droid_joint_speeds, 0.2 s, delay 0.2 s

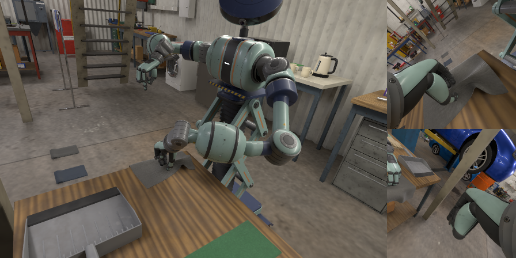R joints 85 64 -76 143 -127 77 -113, 449 -174 1056, 17 5 -99, 95 25 17, 0, tips 21 44 80, 18 48 125, 6 44 74, -10 40 66. L joints 49 43 -51 93 91 -74 -55, 518 170 865, 1 -1 -100, 0 100 -1, 21, tips 15 -31 123, 23 -68 125, 6 -66 125, -10 -42 58. Torso joints 408. Camera 849 758 1379, -53 -71 -46, -82 56 9

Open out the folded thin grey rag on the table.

[0.00, 0.00, 0.00, 0.00, 0.00, 0.00, 0.00, 1.00, 0.000, 0.000, 0.000, 0.000, 0.000, 0.000, 0.000, 0.000, 0.000, 0.000, 0.000, 0.000, -0.06, 0.16, 0.09, -0.09, 0.14, -0.06, -0.24, 0.76, 0.000, 0.000, 0.000, 0.000, 0.000, 0.000, 0.000, 0.000, 0.000, 0.000, 0.003, 0.005, 0.000]
